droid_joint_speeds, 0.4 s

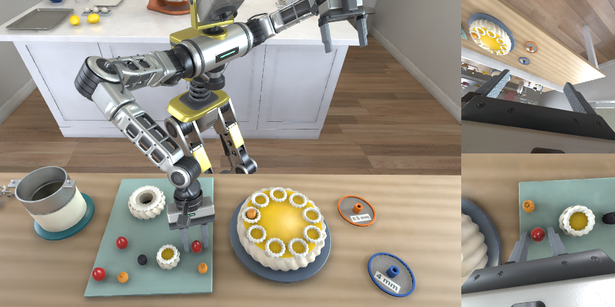R joints -41 120 11 94 -89 43 58, 476 -490 35, 32 -20 -93, -53 -85 0, 38. L joints 125 38 -81 96 -82 85 -142, 480 105 385, 56 -26 -79, 42 91 0, 110. Torso joints 371. Camera 768 -677 692, -49 52 -70, 72 69 1

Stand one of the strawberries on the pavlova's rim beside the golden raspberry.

[0.00, 0.00, 0.00, 0.00, 0.00, 0.00, 0.00, 0.76, 0.00, 0.00, 0.00, 0.00, 0.00, 0.00, 0.00, 0.00, 0.000]
